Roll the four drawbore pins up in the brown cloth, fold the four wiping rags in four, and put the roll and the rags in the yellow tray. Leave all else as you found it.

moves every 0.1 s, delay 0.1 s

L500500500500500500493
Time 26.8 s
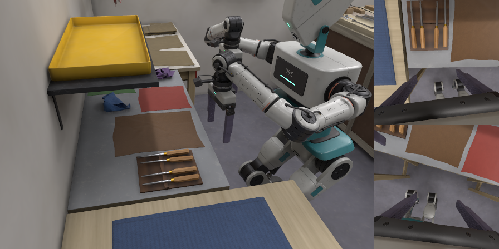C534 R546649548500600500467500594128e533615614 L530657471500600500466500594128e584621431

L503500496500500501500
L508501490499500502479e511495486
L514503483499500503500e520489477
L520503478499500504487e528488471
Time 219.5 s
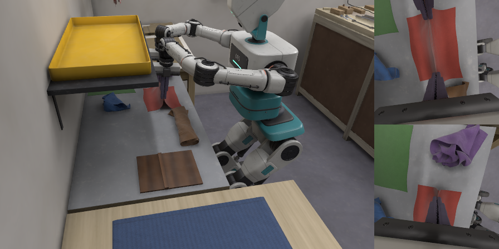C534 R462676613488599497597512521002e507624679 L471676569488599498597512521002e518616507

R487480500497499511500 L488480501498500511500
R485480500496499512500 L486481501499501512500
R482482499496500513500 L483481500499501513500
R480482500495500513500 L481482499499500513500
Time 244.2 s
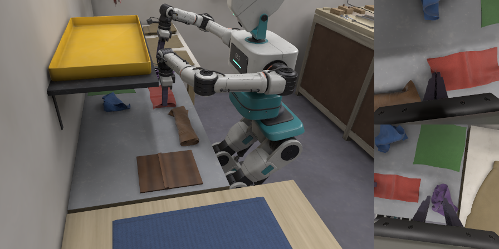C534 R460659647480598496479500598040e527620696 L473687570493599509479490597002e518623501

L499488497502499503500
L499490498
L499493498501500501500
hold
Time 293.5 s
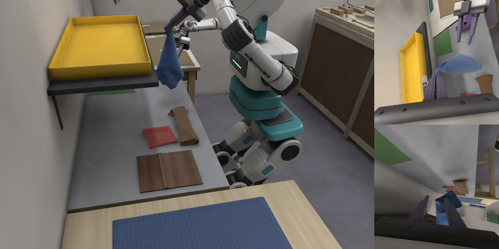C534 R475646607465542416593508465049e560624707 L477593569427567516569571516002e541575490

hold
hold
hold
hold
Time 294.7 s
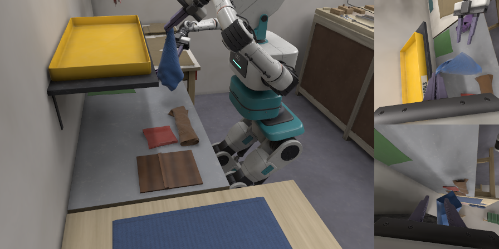C534 R475646607465542416593508465049e560624707 L477593569427567516569571515002e541575490

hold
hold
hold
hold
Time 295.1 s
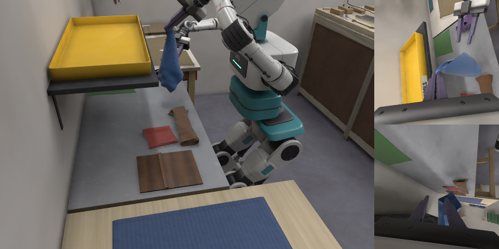C534 R475646607465542416593508465049e560624707 L477593569427567516569571515002e541575490

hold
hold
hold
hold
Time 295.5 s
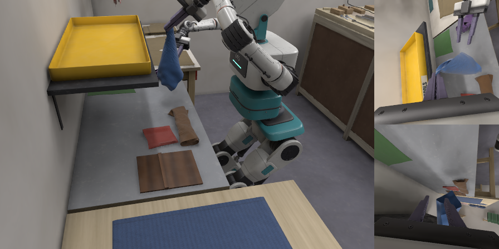C534 R475646607465542416593508465049e560624707 L477593569427567516569571515002e541575490

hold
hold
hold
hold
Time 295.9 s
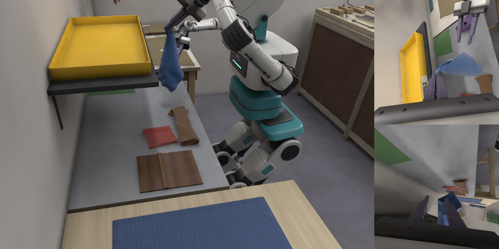C534 R475646607465542416593508465049e560624707 L477593569427567516569571515002e541575490

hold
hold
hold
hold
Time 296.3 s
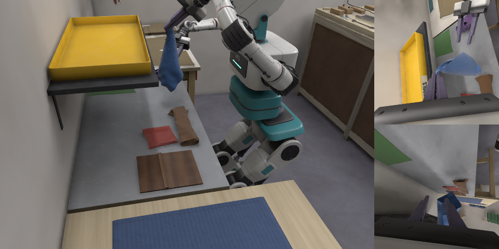C534 R475646607465542416593508465049e560624707 L477593569427567516569571515002e541575490

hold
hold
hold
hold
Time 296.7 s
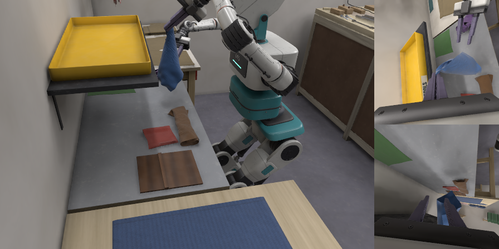C534 R475646607465542416593508465049e560624707 L477593569427567516569571515002e541575490

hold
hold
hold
L500500500499501500500
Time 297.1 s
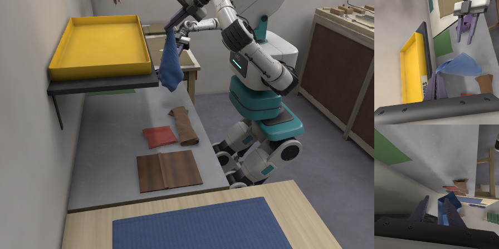C534 R475646607465542416593508465049e560624707 L477593569427567516569571515002e541575490

L499501500497503500500
L499503501494506501500
L499505502491508502500
L499506503489510503500
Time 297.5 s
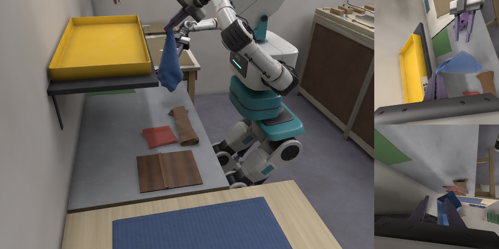C534 R475646607465542416593508465049e560624707 L477594569428567516569572506002e541575490

L498507503488512503500
L498507502488512503500
L499506502488511503500
L499506503487511503500
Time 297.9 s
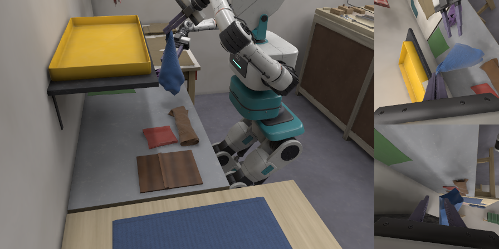C534 R475646607465542416593508465049e560624707 L476597571427567516564574482002e540576490

L498507503487512502500
L498507503488512502500
L499506503488511503500
L499506503488511503500
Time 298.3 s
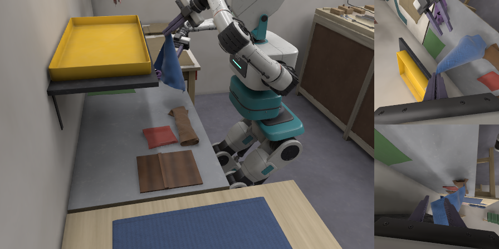C534 R475646607465542416593508465049e560624707 L475600572428567516556571457002e539577491

L499507502488512503500
L498507502488512503500
L498506502488511503500e501498501
L499506503488511502500
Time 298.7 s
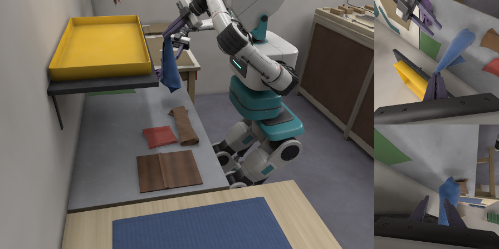C534 R475646607465542416593508465049e560624707 L475602573428567516544563435002e538578491

L499506503487512503500
L498507503487512503500
L498507503488511503500
L499507502488511502500
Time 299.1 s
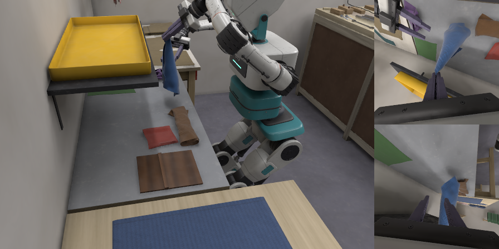C534 R475646607465542416593508465049e560624707 L474605574428567516528550418002e537578492

L499506502488512502500
L499506503488512503500
L499507503488511503500
L498506502488511503500
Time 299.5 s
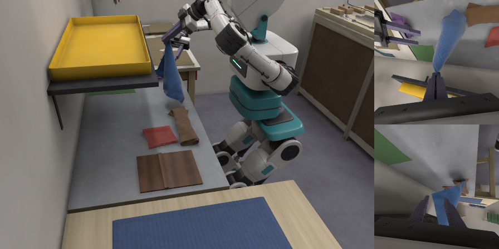C534 R475646607465542416593508465049e560624707 L473608575428567516511534407002e537579492

L498505502491509502500
L499504501494506501500
L500502501497503501500
hold
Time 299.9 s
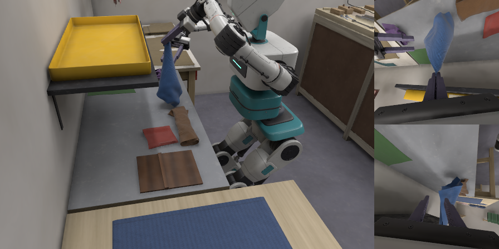C534 R475646607465542416593508465049e560624707 L473610576428567516499522403002e536580493

hold
hold
hold
hold
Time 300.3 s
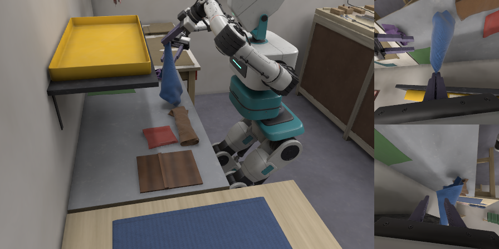C534 R475646607465542416593508465049e560624707 L473610576428567516499522403002e536580493

hold
hold
hold
hold
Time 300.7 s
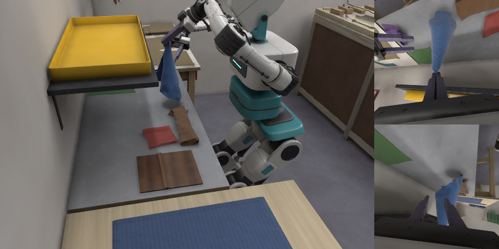C534 R475646607465542416593508465049e560624707 L473610576428567516499522403002e536580493

hold
hold
hold
L500500500499500500500
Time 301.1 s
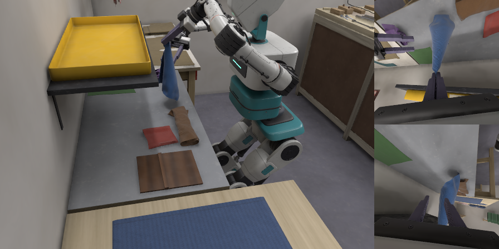C534 R475646607465542416593508465049e560624707 L473610576428567516499522403002e536580493

hold
hold
hold
hold
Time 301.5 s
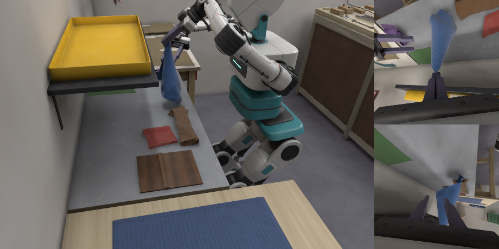C534 R475646607465542416593508465049e560624707 L473610576428567516499522402002e536579493

hold
hold
hold
hold
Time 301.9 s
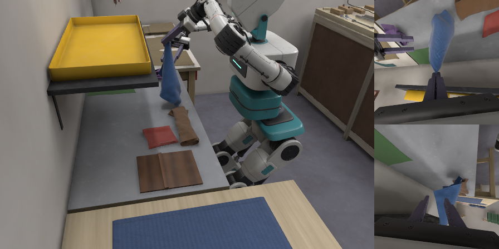C534 R475646607465542416593508465049e560624707 L473610576428567516499522402002e536579493

hold
hold
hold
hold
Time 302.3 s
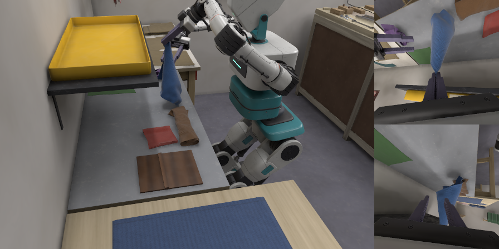C534 R475646607465542416593508465049e560624707 L473610576428567516499522402002e536579493

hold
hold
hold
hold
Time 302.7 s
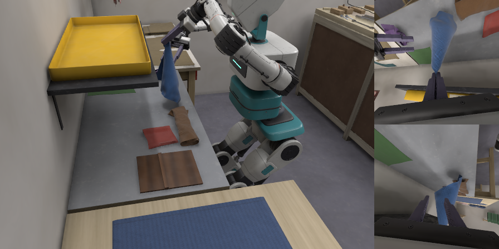C534 R475646607465542416593508465049e560624707 L473610576428567516499522402002e536579493

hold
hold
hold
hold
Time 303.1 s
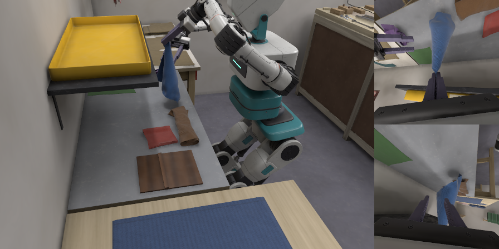C534 R475646607465542416593508465049e560624707 L473610576428567516499522402002e536579493

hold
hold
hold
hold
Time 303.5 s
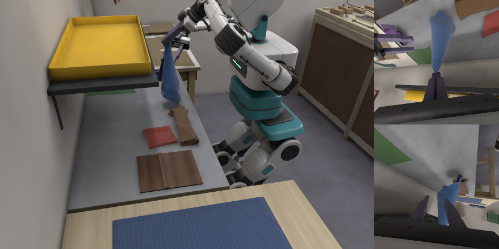C534 R475646607465542416593508465049e560624707 L473610576428567516499522402002e536579493

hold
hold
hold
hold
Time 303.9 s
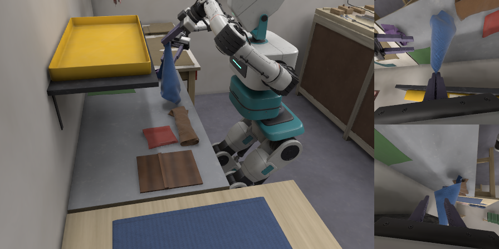C534 R475646607465542416593508465049e560624707 L473610576428567516499522402002e536579493

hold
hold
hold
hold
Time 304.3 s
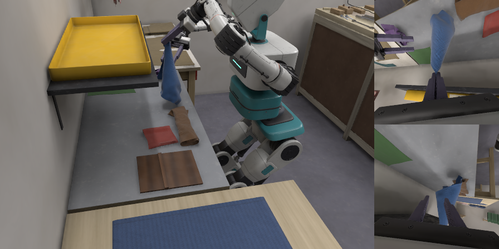C534 R475646607465542416593508465049e560624707 L473610576428567516499522402002e536579493

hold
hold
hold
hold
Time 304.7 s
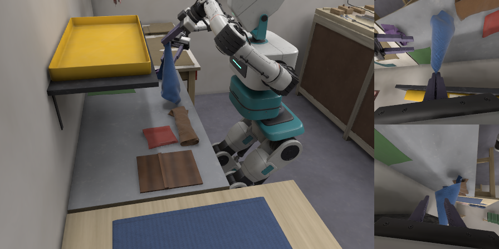C534 R475646607465542416593508465049e560624707 L473610576428567516499522402002e536579493

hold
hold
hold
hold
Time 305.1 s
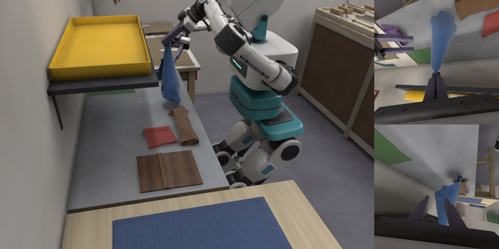C534 R475646607465542416593508465049e560624707 L473610576428567516499522402002e536579493

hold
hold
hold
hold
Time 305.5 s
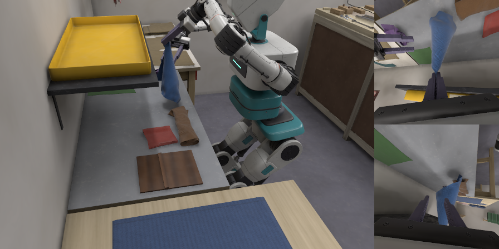C534 R475646607465542416593508465049e560624707 L473610576428567516499522402002e536579493

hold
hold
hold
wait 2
R500501501500499500500 L500500500501503500500
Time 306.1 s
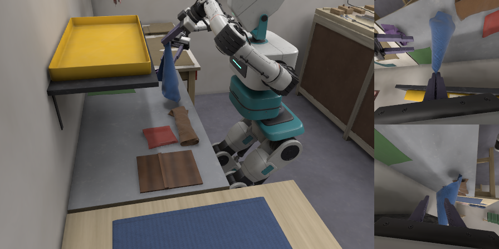C534 R475646607465542416593508465049e560624707 L473610576428567516499522402002e536579493

R499502501500498500500 L501500500501505499500
R498502502499497499500 L501500500501508499500
R499502503499496499500 L502499502501510499500
R499503503499495500500 L502500502501511499500
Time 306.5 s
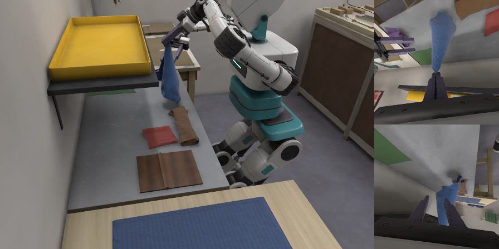C534 R475647608468542415594507468049e559624707 L473610576429568521492523403002e536581490

R498503502499495500500 L503500501501511499500
R498503503499496499500 L502500501501511498500
R498503503499496499500 L502499501501511498500e500508488
R498503503499496499500 L502500501501511499500
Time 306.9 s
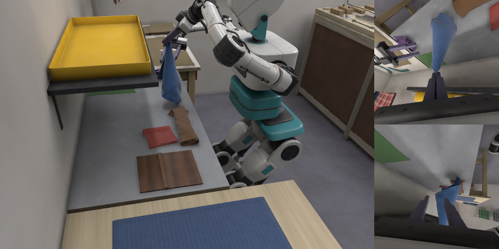C534 R474648609473541413596506474049e556624707 L474610577434568532479524405002e535586484

R499504503499496499500 L503500501501511499500
R499504503499496499500 L503500501502511499500
R498503503499495500500 L503500502502511499500
R498503503500495500500 L503500501501511499500
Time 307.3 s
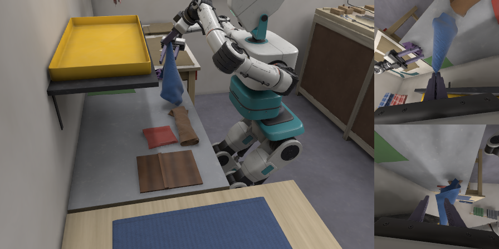C534 R474650610479539410598504479049e553625706 L475610577442569544464526411002e534591480

R498503504500496499500 L503500501501511498500
R499503503499496499500 L503499501501511498500
R498503503499496499500 L503500501501511499500
R498504503499496499500 L503500500501511499500
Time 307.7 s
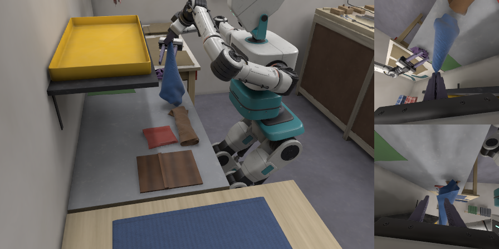C534 R473651612487538409599503487049e550625706 L477610578453569555448529420002e533596477

R499504503499495499500 L503500500501510499500
R499503504499495500500 L503500501502510499500
R498503504499496500500 L503500501501511499500
R498503503499496499500 L503499500501511498500
